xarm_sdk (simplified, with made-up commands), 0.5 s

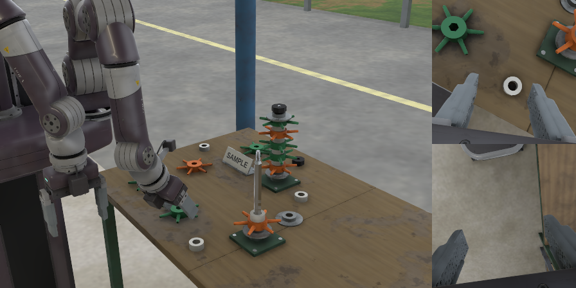R 349 24 180, 0 0 -100, 0 100 0, 94. L 336 269 115, -17 54 -82, 95 32 1, 62. Base. Camera 1242 -243 731, -76 52 -40, 57 82 -2
right.set_servo_cartesian([348.9, 24.2, 179.7, -179.9, -0.1, -180.0])
right.set_gripper_position(850)
left.set_servo_cartesian([335.6, 268.6, 114.8, 179.2, -34.5, 109.3])
left.set_gripper_position(561)
base.move(0.0, 0.0, 0.0)

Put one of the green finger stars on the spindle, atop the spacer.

right.set_servo_cartesian([348.9, 24.6, 179.7, -179.9, -0.1, -180.0])
left.set_servo_cartesian([249.7, 298.0, 87.2, 179.7, -40.9, 129.8])
base.move(0.1, 0.0, 0.0)
